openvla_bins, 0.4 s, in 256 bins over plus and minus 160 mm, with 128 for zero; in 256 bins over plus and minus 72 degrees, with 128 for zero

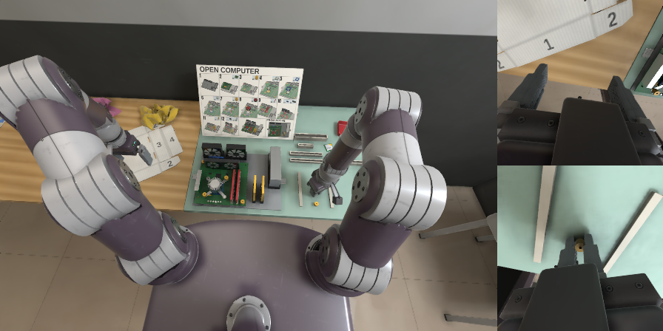R 265 105 852, 0 49 87, 90 -38 21, 15. L -402 -19 759, 0 48 88, 100 5 -2, 94. Base. Camera 808, 0 -48 -88

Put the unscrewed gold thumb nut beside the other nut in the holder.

128 128 127 128 128 128 70 128 128 128 128 128 128 255 128 128 128
